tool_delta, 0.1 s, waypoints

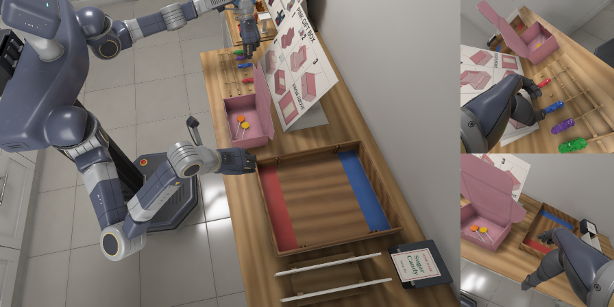R -35 745 364, -5 97 25, 98 0 18, 96, tips 15 -12 123, 21 106 124, 4 106 125, -13 107 122, -28 104 102. L 24 849 953, -2 100 5, -20 -5 98, 29, tips 15 -24 124, 24 -69 125, 7 -69 126, -10 -40 66, -21 -39 60. Base. Camera 1798, -5 88 47, 100 5 0

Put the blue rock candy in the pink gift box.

R500500500500500500500t500500500 L494506503500500503499t500500500i500501500m500500500r500500499l500500500 B500500500
